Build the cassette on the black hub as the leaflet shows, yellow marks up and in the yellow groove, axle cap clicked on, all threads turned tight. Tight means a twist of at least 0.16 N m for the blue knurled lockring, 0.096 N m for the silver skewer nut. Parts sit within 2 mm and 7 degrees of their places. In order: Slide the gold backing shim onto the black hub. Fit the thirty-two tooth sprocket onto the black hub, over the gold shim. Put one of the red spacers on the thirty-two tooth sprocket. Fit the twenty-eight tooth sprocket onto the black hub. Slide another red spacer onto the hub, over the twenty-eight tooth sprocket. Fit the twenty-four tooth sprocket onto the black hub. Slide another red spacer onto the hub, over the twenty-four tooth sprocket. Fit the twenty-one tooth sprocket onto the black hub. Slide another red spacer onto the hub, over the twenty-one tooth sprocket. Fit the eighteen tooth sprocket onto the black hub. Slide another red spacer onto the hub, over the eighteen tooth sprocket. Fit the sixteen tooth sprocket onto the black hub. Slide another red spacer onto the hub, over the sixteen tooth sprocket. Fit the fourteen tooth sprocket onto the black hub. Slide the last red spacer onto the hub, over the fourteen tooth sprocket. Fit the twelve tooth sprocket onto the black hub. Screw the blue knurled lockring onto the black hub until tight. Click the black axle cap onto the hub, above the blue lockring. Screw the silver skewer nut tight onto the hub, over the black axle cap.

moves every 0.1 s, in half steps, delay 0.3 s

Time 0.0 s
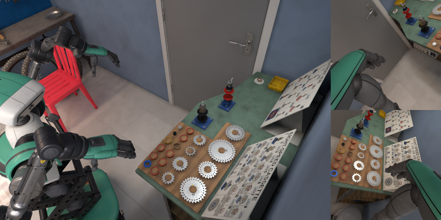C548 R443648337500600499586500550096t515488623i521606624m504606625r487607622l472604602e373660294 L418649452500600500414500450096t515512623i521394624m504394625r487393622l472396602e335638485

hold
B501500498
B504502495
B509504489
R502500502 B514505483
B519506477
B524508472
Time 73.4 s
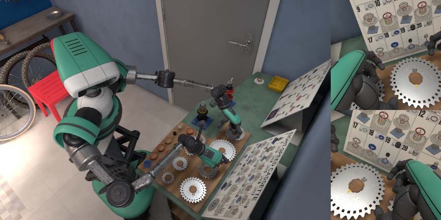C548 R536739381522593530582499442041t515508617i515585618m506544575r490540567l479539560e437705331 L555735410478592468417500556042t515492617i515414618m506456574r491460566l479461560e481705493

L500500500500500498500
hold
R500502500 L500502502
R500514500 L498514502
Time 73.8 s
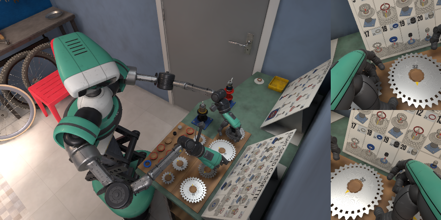C548 R536739380523592531582499442041t515508617i515585618m506544575r490540567l479539560e435705330 L555740410478592467418501557042t515492617i515414618m506456574r491460566l479461560e480708492

R500526500498500498500 L498526500500498500500e497506504
R500530500 L500530498
R500524500498500498500 L500522498498498498500
R500518502498500498500 L496516497
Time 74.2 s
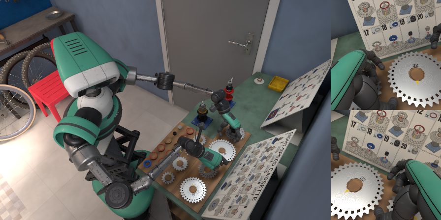C548 R536741380523592531581499442041t515508617i515585618m506544575r490540567l479539560e435706330 L555742410479592467418501557042t515492617i515414618m506456574r491460566l479461560e480708492

R501512504 L496510497
R503506507 L495506495
R505504507 L495502493
R505504507 L497502493
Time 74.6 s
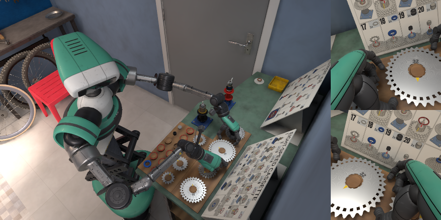C548 R536746381525592530581497442041t515508617i515585618m506544575r490540567l479539560e434708331 L555746410480592467417502556042t515492617i515414618m506456574r491460566l479461560e479710493

Rt502500501
hold
Rt503499501 Lt500499500i500501499
R502506502
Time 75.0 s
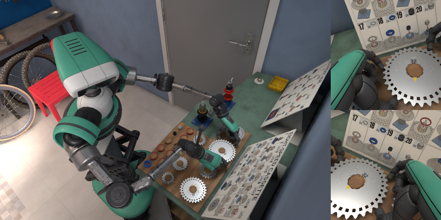C548 R537746381525592530582497442041t513509616i515585618m506544575r490540567l479539560e435708331 L554747409480592467417502556042t515492617i515414618m506456574r491460566l479461560e479711493

R501506504500504500500t504499501 L500502498
R503504507500506500500 L498502498498500498500
Lt501500500
R502504502500502500500
hold
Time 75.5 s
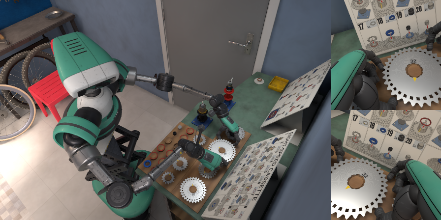C548 R537746381525592530581497442041t514509617i515585618m506544575r490540567l479539560e435708332 L554747409480592467417502556041t515491617i515415617m506456574r491460566l479461560e479711493

L500502498
Lt501501501
R496502499502496502500t500499500 L498502500500502500500
R492502499503494505500e493490491 L494504501502504502500
R492500499t499499500 L495504503
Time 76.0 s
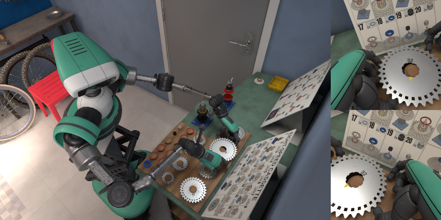C548 R537746382525592530580497440041t517508617i515585618m506544575r490540567l479539560e436708332 L554747409481592466417503556040t515491617i515415617m506456574r491460566l479461560e479711493

R496500497500498500500t498499500 L497502504
R498500498 L501502506t500503500
R498500498t498500500 L503502507t499504500
R497500495 L505502509
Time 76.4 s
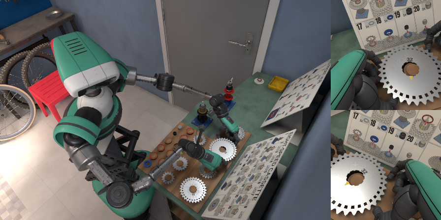C548 R536746382523592532582500443041t517508617i515585618m506544575r490540567l479539560e435707331 L553747409479592467418501557039t516489617i515415617m506456574r491460566l479461560e479711493

R495500493t497500499 L507502509t497504500
hold
R498500498 Lt496502500
Rt498500500 Lt496502500
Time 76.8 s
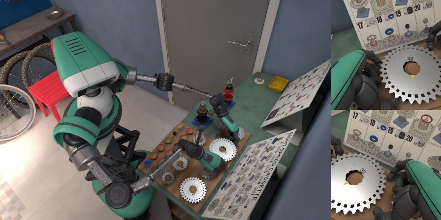C548 R536746381523592532582499443041t517508617i515585618m506544575r490540567l479539560e435707331 L554747410479592467418501557040t517491617i515415617m506456574r491460566l479461560e479711493

Lt495502500
R500498500 L502500502t495501500
R500486500 L501490504
R502474500 L501478504
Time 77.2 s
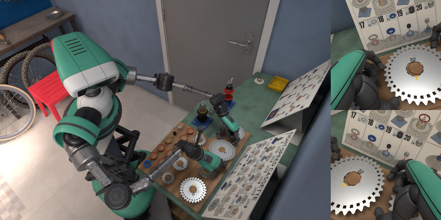C548 R535746381523592532582499443041t515508616i515585618m506544575r490540567l479539560e434707330 L554747410479592467418501557042t517492617i515415617m506456574r491460566l479461560e479710493

R502464500t501500500 L502466502t499500500
R500466502 L500464500t502499500
R498478500t502500500 L498476500
Lt502499500
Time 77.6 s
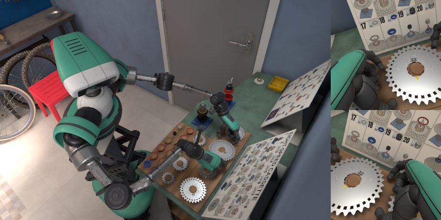C548 R535744381523592532582500443041t513508617i515585618m506544575r490540567l479539560e434706330 L554745411479592467418501557042t512493617i515415617m506456574r491460566l479461560e479710494

hold
hold
L500476502
L499452504500498500500
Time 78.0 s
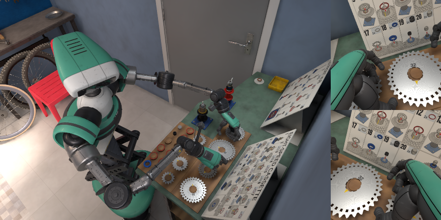C548 R535739381523592532582499443041t515508617i515585618m506544575r490540567l479539560e435705330 L554740411479592467418502557041t514492617i515415617m506456574r491460566l479461560e480708494

L496426513
L489414527498498500500
L484408544498496500500e505470545
L482414558500496502500e499472555
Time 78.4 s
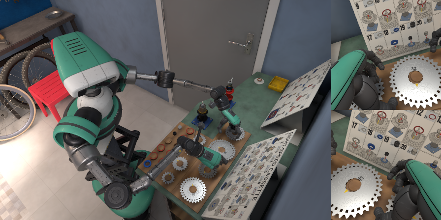C548 R535739381523592532582499443041t515508617i515585618m506544575r490540567l479539560e435705330 L554734412479592467417502556041t515492617i515415617m506456574r491460566l479461560e480706494

L478424571500496502500e494478560
L475432579e489484563
L474436583500498502500
L472438584500496502500
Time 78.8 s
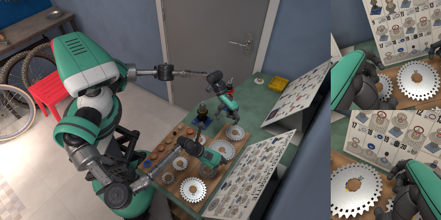C548 R535739381523592532582499443041t515508617i515585618m506544575r490540567l479539560e435705330 L551716421480592466416502554041t515492617i515415617m506456574r491460566l479461560e481701503

L472442584
L471444586500498502500
L473448591499498504500
L472456593499496504500
